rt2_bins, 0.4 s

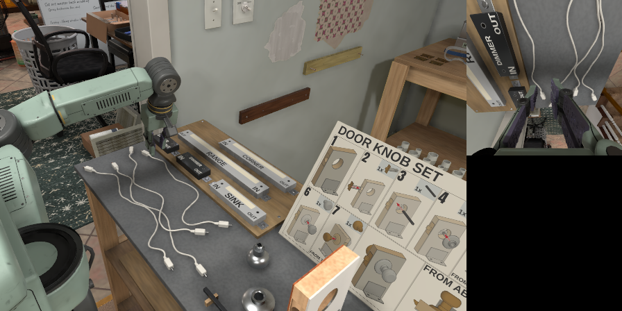R 623 389 100, 2 31 -95, -100 9 0, 24. Base. Camera 220 -404 659, 55 62 -56, 77 -64 4

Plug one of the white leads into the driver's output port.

0 137 185 111 138 128 173 203 128 128 128
